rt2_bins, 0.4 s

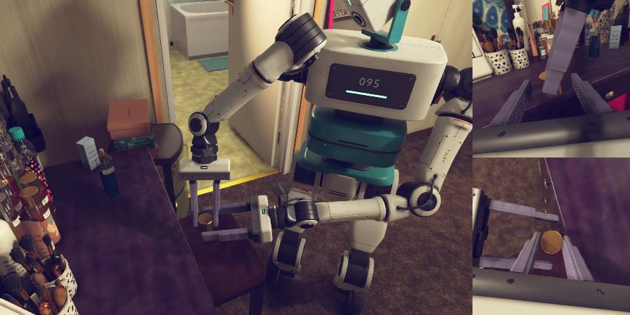R 460 -324 86, 37 15 -92, 37 -93 0, 42. L 459 -319 76, 36 -92 -14, -93 -37 1, 77. Camera 1011 -43 739, -76 -27 -59, -35 94 2

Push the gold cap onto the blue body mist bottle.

0 128 128 128 128 128 128 191 133 115 126 128 128 128 172
